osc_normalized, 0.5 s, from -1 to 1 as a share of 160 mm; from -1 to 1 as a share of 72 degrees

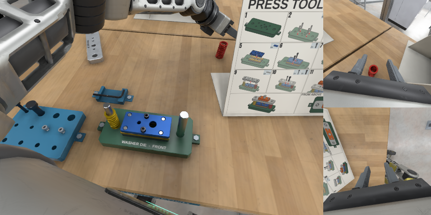R 280 -301 217, 1 0 -100, -91 -42 -1, 41. L 705 -12 112, 58 -61 -54, -72 -69 1, 56. Base. Head 20 54. Camera 108 25 404, 55 20 -81, 34 -94 0

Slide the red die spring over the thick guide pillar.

[0.000, 0.000, 0.000, 0.000, 0.000, 0.000, 0.26, 0.004, 0.001, -0.087, -0.003, -0.002, 0.009, -0.03, 0.000, 0.000, 0.000, 0.000, 0.000]
